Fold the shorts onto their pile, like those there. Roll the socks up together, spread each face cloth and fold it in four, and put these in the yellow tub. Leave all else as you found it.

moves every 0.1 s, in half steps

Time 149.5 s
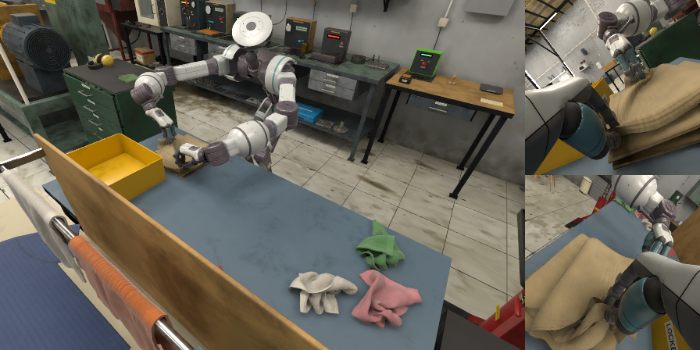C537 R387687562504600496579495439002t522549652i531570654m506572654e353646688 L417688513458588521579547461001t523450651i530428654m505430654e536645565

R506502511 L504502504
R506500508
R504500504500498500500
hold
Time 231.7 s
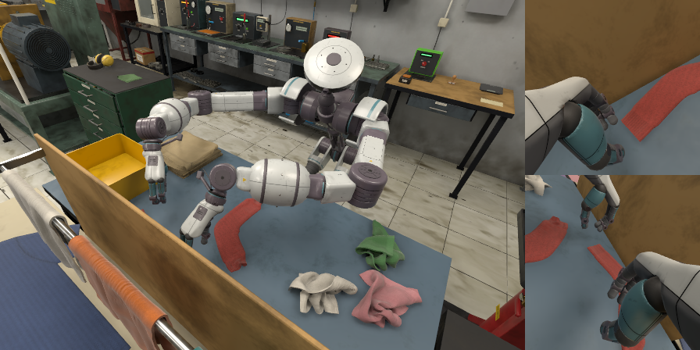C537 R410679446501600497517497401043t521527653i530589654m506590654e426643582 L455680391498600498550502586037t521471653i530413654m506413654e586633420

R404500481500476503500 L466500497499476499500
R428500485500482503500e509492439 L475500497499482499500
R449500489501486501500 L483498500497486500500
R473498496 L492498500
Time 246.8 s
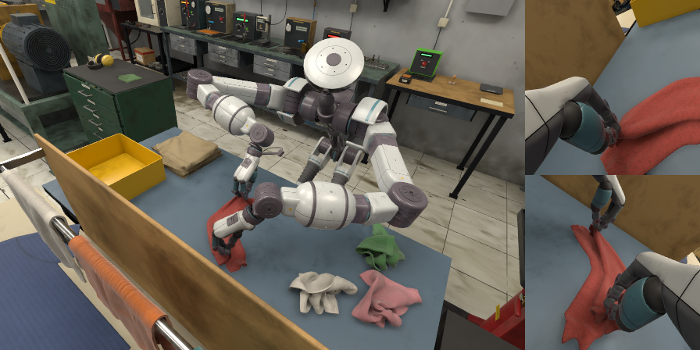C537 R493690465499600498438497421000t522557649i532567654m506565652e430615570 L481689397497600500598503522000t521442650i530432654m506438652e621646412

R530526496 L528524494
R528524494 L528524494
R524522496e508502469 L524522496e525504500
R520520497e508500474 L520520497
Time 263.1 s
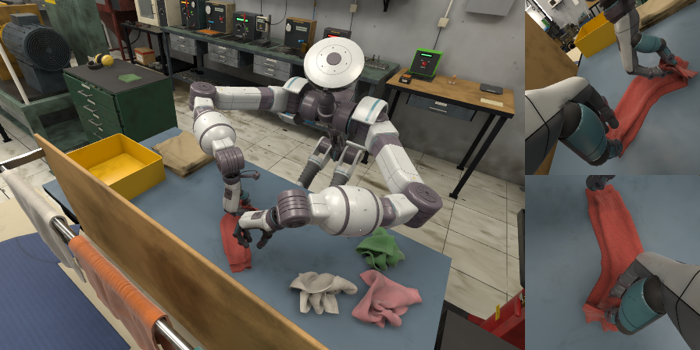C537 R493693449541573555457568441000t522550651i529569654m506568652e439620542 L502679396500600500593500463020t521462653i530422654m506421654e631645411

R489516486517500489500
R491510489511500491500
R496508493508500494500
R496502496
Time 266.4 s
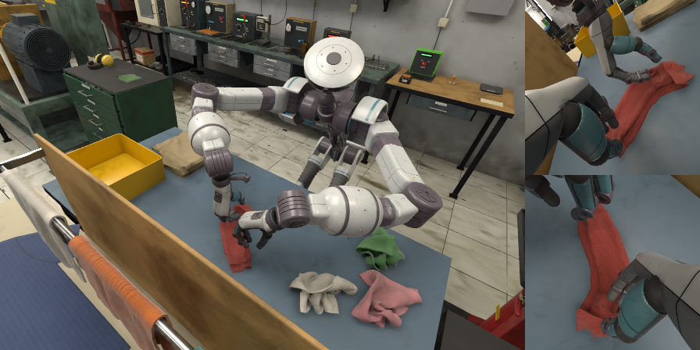C537 R486685440539575553456566440033t521532653i530585655m506585655e442617538 L502679395500600500593500463020t521462653i530422654m506421654e631645411

R506462508469500523500t500499500i500501500m500501500
R509476508472500520500t500496500i500504500m500504500
R509488508473500519500t500499500i500501500m500501500
R509496511476500519500t501496500i500504500m500504500
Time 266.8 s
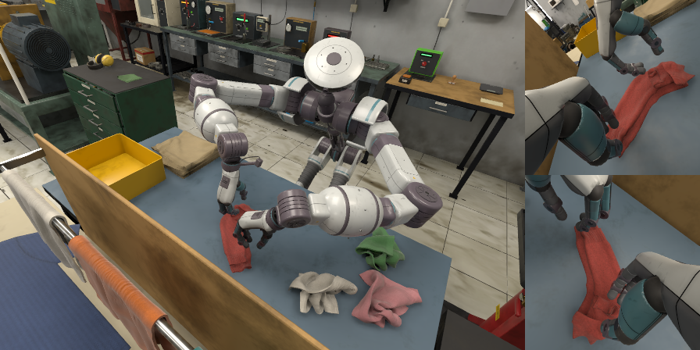C537 R487680441527589537447546428039t521529653i530588655m506588655e439611547 L502679396500600500593500463020t521462653i530422654m506421654e631645411

R509498514476500519500t501499500i500501500m500501500e492480531
R511500517478500517500t500496500i500504500m500503500
R513498518476500516500t500498500i500501500m500501500
R516500521475500517500t500495500i500504500m500504500
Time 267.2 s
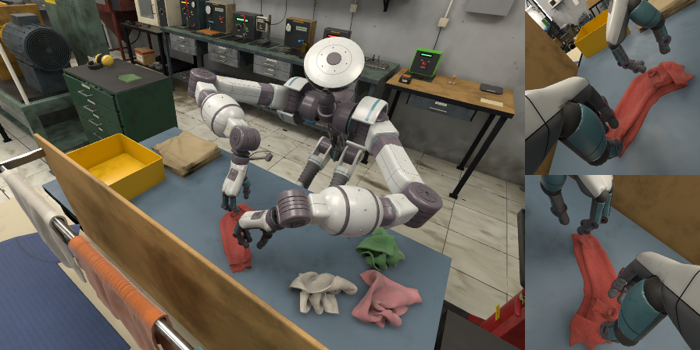C537 R489680443517596523443529423044t521526653i530591655m506591655e437607553 L502679396500600500593500463020t521462653i530422654m506421654e631645411

R516500524476500519500t500499500i500501500m500501500
R520500525476500519500t500496500i500503500m500503500
R520500525476500519500t500499500i500501500m500501500e496488521
R519500524479500516500t500496500i500504500m500504500
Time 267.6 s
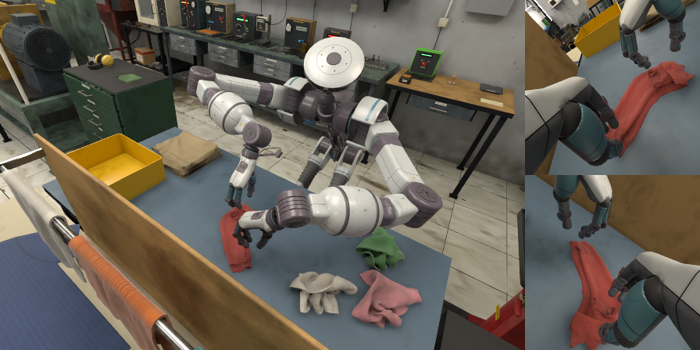C537 R492680447503600504441505419051t521522653i530594655m506594655e435606558 L502679396500600500593500463020t521462653i530422654m506421654e631645411

R516500521482500513500t500495500i500504500m500504500
R510502515486500509500t500496500
R507502513492500506500
hold
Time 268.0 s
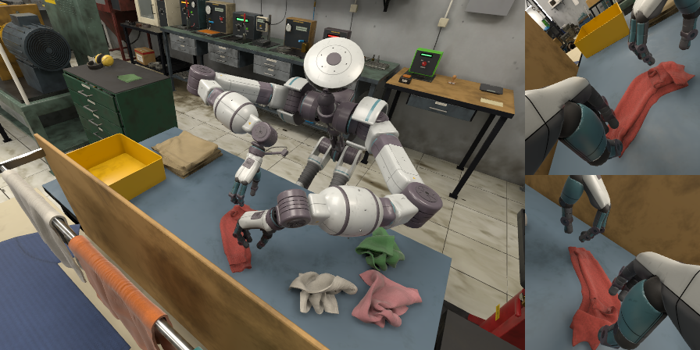C537 R494680450496600493441492420059t521518653i530597655m506598655e434606561 L502679396500600500593500463020t521462653i530422654m506421654e631645411

R503500503499500501500
hold
hold
hold
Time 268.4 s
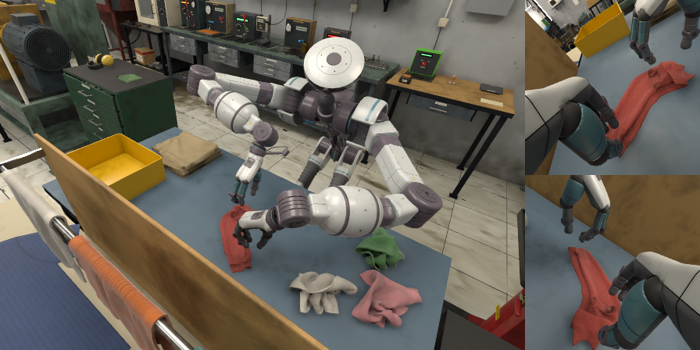C537 R494680451495600493441491420059t521518653i530597655m506598655e434606561 L502679396500600500593500463020t521462653i530422654m506421654e631645411

R500516503t500498500i500502500m500502500
R499534507503500500500t500499500i500501500m500501500
R497552511t500497500i500503500m500503500e496524496
R499558513t500499500i500501500m500501500e496526496
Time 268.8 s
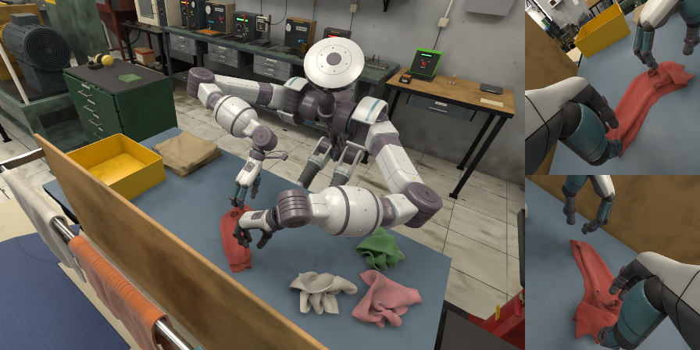C537 R494687452495600494441492420063t521516653i530600655m506600655e434609560 L502679395500600500593500463020t521462653i530422654m506421654e631645411

R500558511t500496500i500504500m500503500e496526496
R500552508501500499500e497524494
R499540504
R499532501
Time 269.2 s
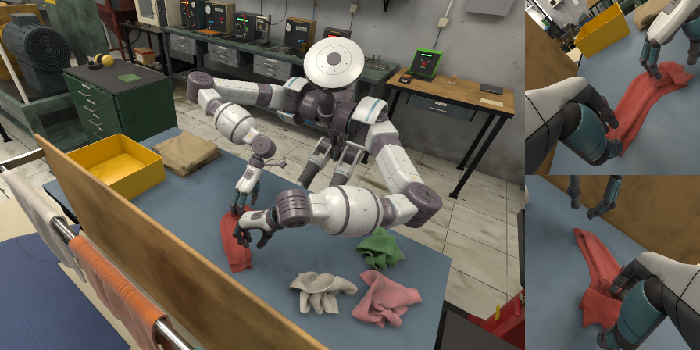C537 R494697454496600494441493420069t521513653i530603655m505602655e433614559 L502679395500600500593500463020t521462653i530422654m506421654e631645411

R500524500
R500516500
R500508500m500501500
R500506500
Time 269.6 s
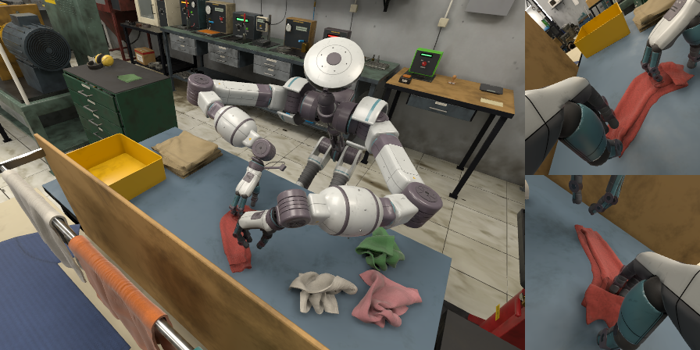C537 R494699454495600494441492420069t521513653i530603655m505602655e433616559 L502679396500600500593500463020t521462653i530422654m506421654e631645411

hold
R500504500
hold
Rm501502500
Ri499500500
R499504499t501501500m501500500
R497504497t501505500i500497500m500498500
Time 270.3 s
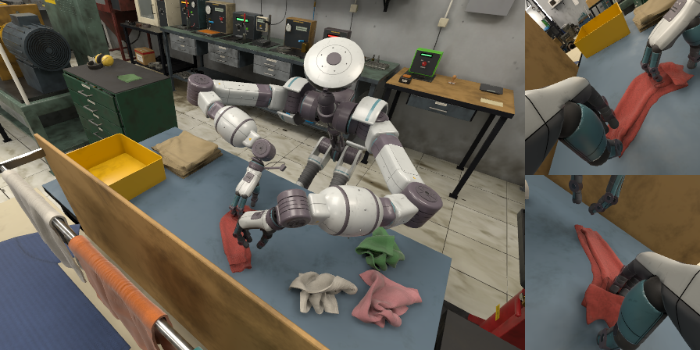C537 R494700454495600494441492420069t521513653i529603655m506602654e433617559 L502679396500600500593500463020t521462653i530422654m506421654e631645411

R496502496500500500500t500502500i500499500m499499500
R497502494t500504500i500496500m499497500
R497504494t500504500i500495500m500496501
R497504494t500504500i500495500m500496501
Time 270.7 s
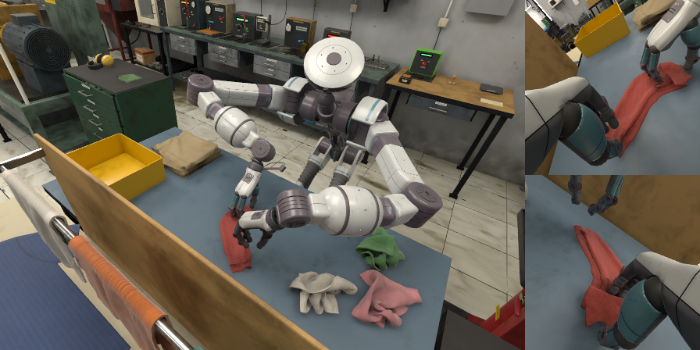C537 R493699453495600494441492420060t521518653i530598655m506598654e433617559 L502679396500600500593500463020t521462653i530422654m506421654e631645411

R496504496500500500500t500504500i500495500m500496500
R496504496t500504500i500495500m500495500
R496504496500500500500t500504500i500495500m500495500
R496504496499500501500t500504500i500495500m500496500
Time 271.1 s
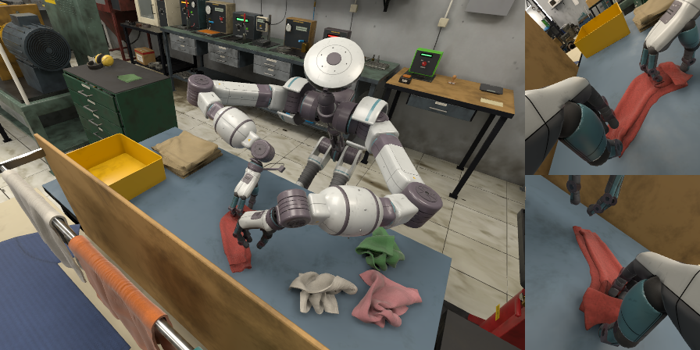C537 R493699452494600493441491420050t522523653i530593655m506592654e433617558 L502679396500600500593500463020t521462653i530422654m506421654e631645411

R496504496t500504500i500495500m500496500
R496502496t500504500i500496500m500496501
R496502493503500497500t500504500i500495500m500496501
R496502493506500494500t500504500m500496500
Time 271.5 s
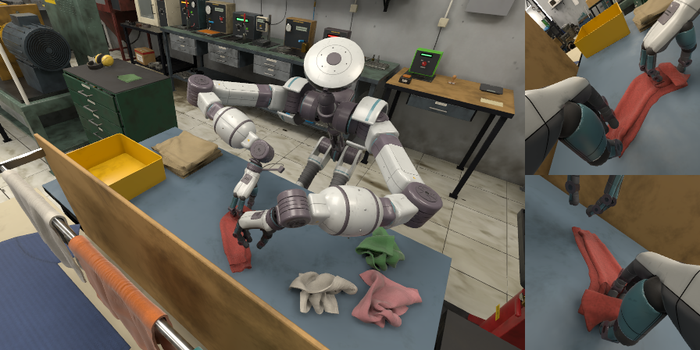C537 R492699451494600493441491420042t522526653i530588655m506588655e433617558 L502679396500600500593500463020t521462653i530422654m506421654e631645411

R494500494507500493500t500504500e504488496
Rt500505499i500496499e504490499
R499502499t499501500i500499500
Rt500502500i500498500
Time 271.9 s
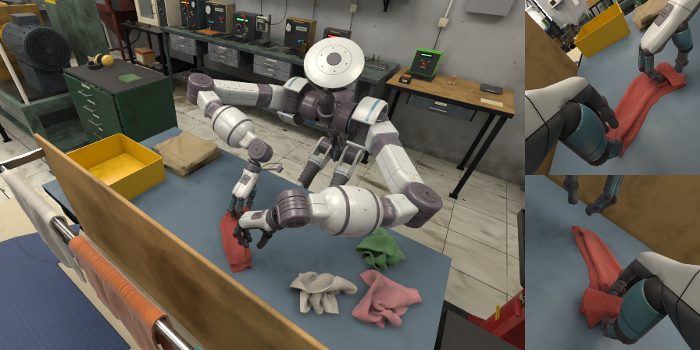C537 R491699450497600496441495419035t521530653i529585655m506585654e433616558 L502679395500600500593500463020t521462653i530422654m506421654e631645411

Rt500506499i500495499m500498500
Rt500501500i500499500m500500501
Rt500498500i500502500
hold
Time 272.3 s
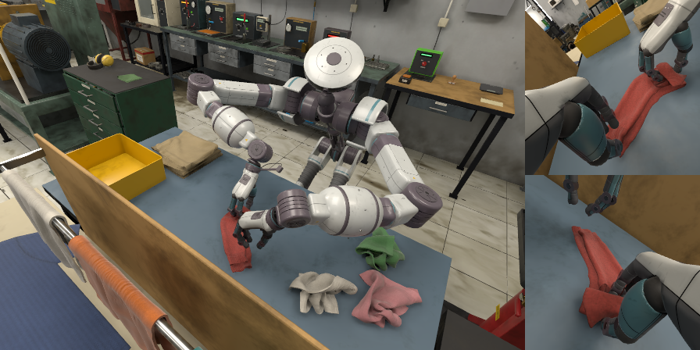C537 R491699450497600496441495419032t522532653i529584654m506584654e433616558 L502679396500600500593500463020t521462653i530422654m506421654e631645411

Ri501503500
Rm500501500
hold
Ri500502500
R497502497507500496500t500503500i500498500m500498500
R494500494515500490500i499499500m500499500
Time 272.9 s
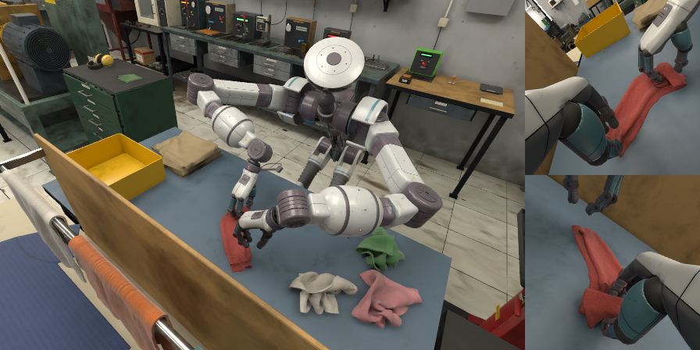C537 R491699450498600497441496419034t522531653i530586654m506585654e433616558 L502679396500600500593500463020t521462653i530422654m506421654e631645411

R493496490521500484500t501510498i499494499m500497499
R491496489524500481500t500501500i500499500m500498500
R491496489525500480500t499502501i500498501m500497501
R493496490525500480500i500498501m500497501
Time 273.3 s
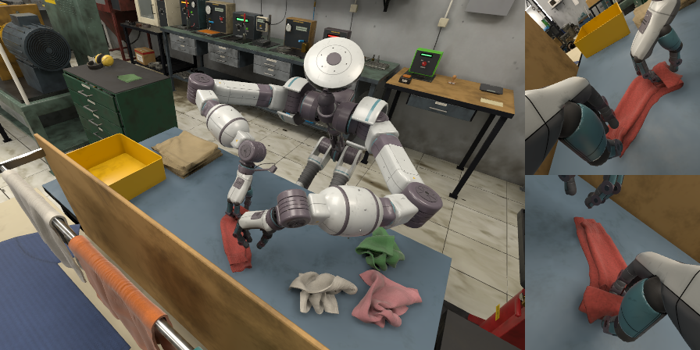C537 R490698449511598515442518421025t521536653i530581654m506581654e434615556 L502679396500600500593500463020t521462653i530422654m506421654e631645411

R493496490525500480500t500502501i500497501m500497501e510494479 Le500500500
R493498490527500481500t501507498i500496499m500498500
R493498490527500481500t502518495i500489497m500495498
R494500492525500480500t502520494i500487496m500494498
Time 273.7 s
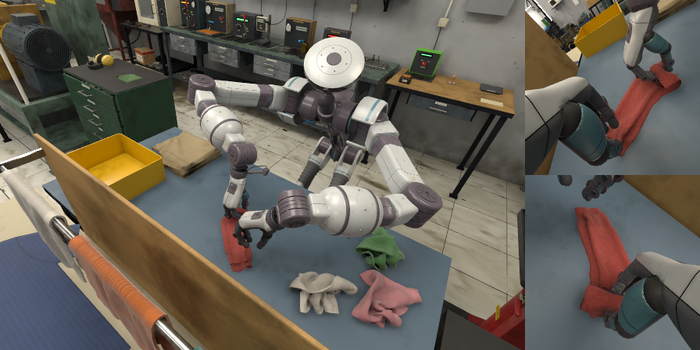C537 R489697448521593530445537425012t522544652i530575653m506576653e436614552 L502679396500600500593500463020t521462653i530422654m506421654e631645411

R493500490525500480500t501513496i500492498
R493500490525500480500t500506498
R494498489527500481500t500505499i500496499m500499500e515510462
R494502492527500481500t500503500i500497500e515514462
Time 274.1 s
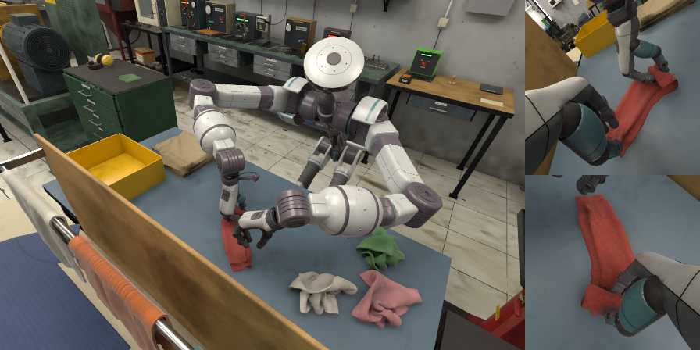C537 R489697447535581548452559435004t522549651i530572653m506573653e438617546 L502679396500600500593500463020t521462653i530422654m506421654e631645411

R496500493520500486500t500501500i500499500m500500501e512510470
Rt499500500
Rt499499500i499500500
Rt499498501i500501501
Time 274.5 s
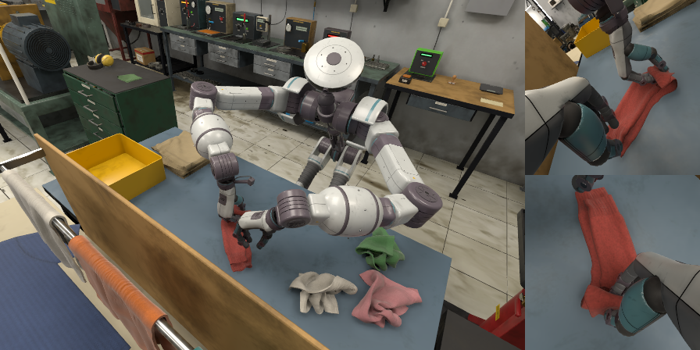C537 R489696446539576553455565439006t522547652i529573654m506573653e439619542 L502679396500600500593500463020t521462653i530422654m506421654e631645411

Rt500497501m500501501
hold
hold
hold
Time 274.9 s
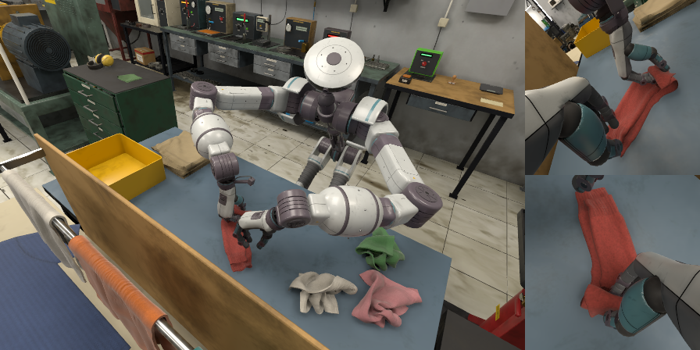C537 R489696446539576553455565439009t522544653i530574654m506574654e439619542 L502679395500600500593500463020t521462653i530422654m506421654e631645411

R497498497490500507500
R494496492480500514500t500499500i500501500
R493494490473500519500t499496500i500503500m500503500
R491494492472500520500i500502500m500502500
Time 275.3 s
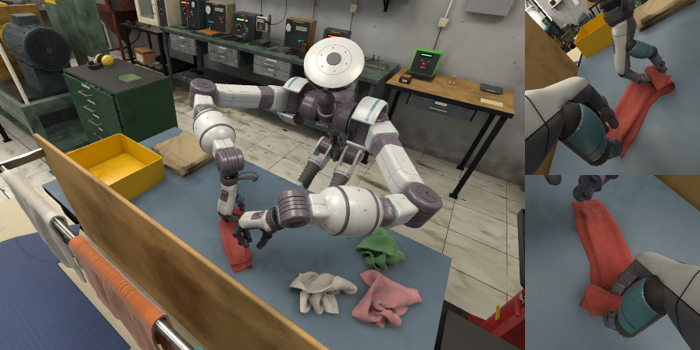C537 R487696444531585542450552431013t521542653i530575654m506575654e438617545 L502679396500600500593500463020t521462653i530422654m506421654e631645411

R493496493473500521500t500495500i500503500m500504500
R494498492475502520500e495478523
R494500492473500519500t500496500i500504500m500504500
R494500492473500519500
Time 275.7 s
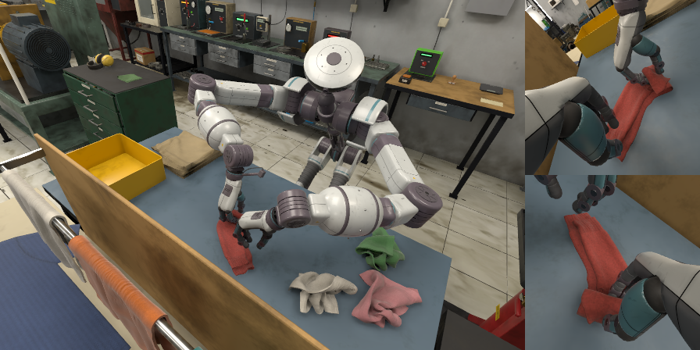C537 R485696442520594528444534424020t521538653i530578654m506578654e437613550 L502679395500600500593500463020t521462653i530422654m506421654e631645411

R493500493478500517500t500496500i500504500m500504500
R493500490480500514500
R493502490483500511500t500495500i500504500m500505500
R494504492487500510500t500498500m500502500
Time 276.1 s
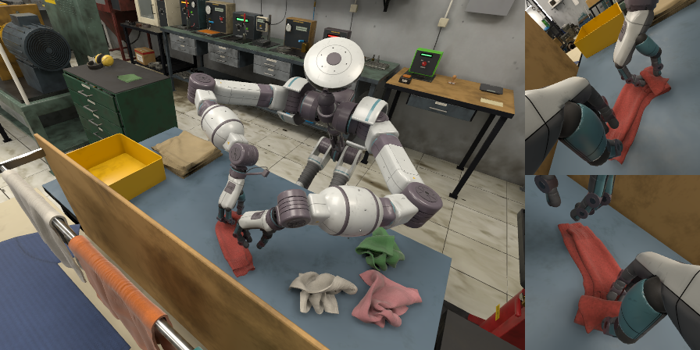C537 R484696439510599514442517421029t521533653i530582654m506583654e436613552 L502679396500600500593500463020t521462653i530422654m506421654e631645411

R494504492490500507500t500495500i500505500m500505500
R496504493492500506500
hold
hold
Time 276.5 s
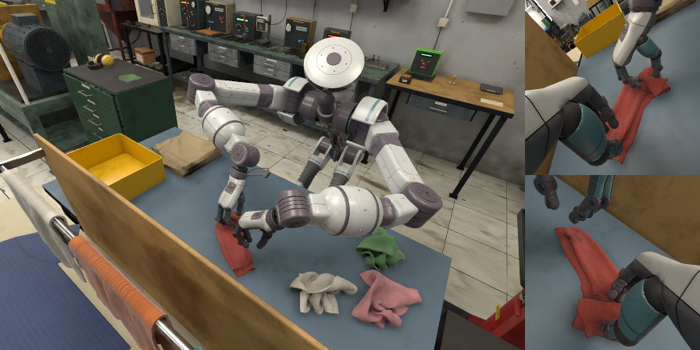C537 R482697438506600508441510420039t521529653i530587654m506588654e435614553 L502679396500600500593500463020t521462653i530422654m506421654e631645411

hold
R500494497504496499500t500499500i500501500m500501500e504490496 L509500503500496500500
R501486496508494494500t500497500i500503500m500502500e504488496 L520500505500492500500
R503476494513488493500t500496500i500504500m500504500e506484494 L534500511500488500500
R504474496515484490500t500498500i500502500m500502500e504488496 L543498514500486500500
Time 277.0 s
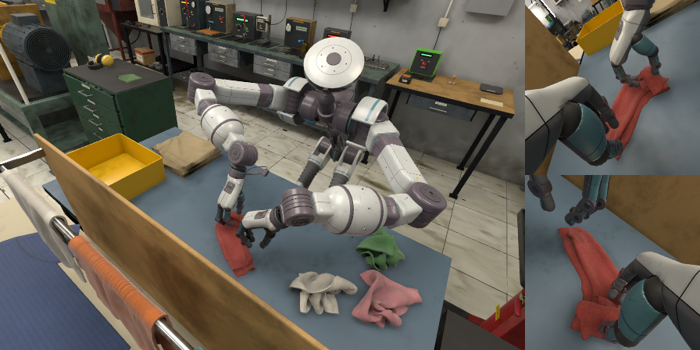C537 R483694438508599513445516418044t521526653i530590654m505590654e436612552 L505679397500600500595500468020t521462653i530422654m506421654e635645412

R501478496511482491500t501496500i500504500m500504500e503494497 L550498515500482500500
R503488497507480493500t501498500i500502500m500502500 L554500517500480500500
R500494500503478497500t500495500i500505500m500505500 L555500518500480500500
R500498503499476499500t500498500i500502500m500502500 L557498519500480500500
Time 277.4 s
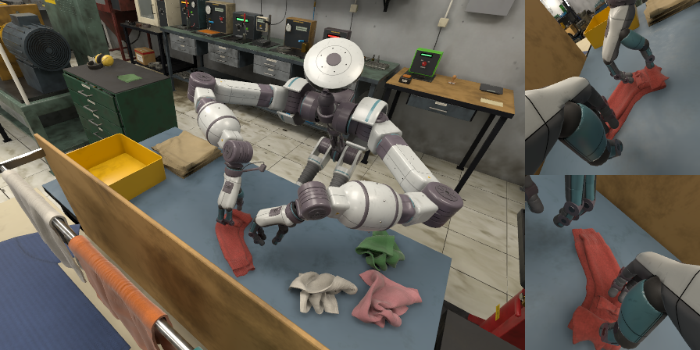C537 R483691437510597521458523412051t521523653i530594654m505594654e436612552 L516679400500600499598500480020t521462653i530422654m506421654e649645413

R500502506494474500500t500495500i500504500m500504500 L560498519501478501500e572490515
R500504506492474500500t500498500i500501500m500501500 L562498519503478500500e575488518
R499504507490474501500t500495500i500504500m500504500 L562498519501478499500
R499506507489474503500t500498500i500502500m500502500 L561500521501478499500
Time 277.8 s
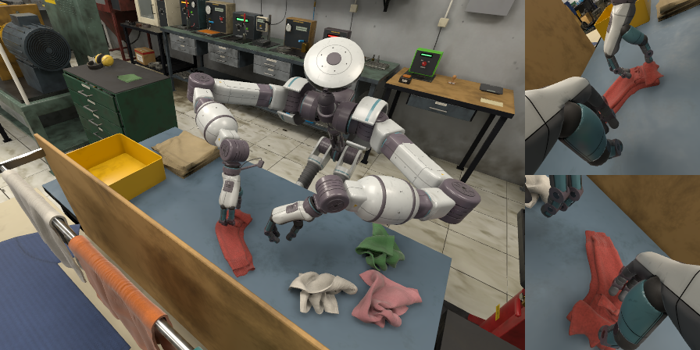C537 R483692438507598518472519406057t521519653i530597654m505597654e434614557 L526678403500600500600500494020t521462653i530422654m506421654e664643416

R499506507489476503500t500496500i500505500m500505500 L558498518500478500500
R497506506490482504500t500499500i500501500m500501500e490508524 L558498518500478500500
R501508504490488504500t500496500i500504500m500504500 L555498518500480500500
R500508503489492503500t500493500i500506500m500506500 L552500518501482499500
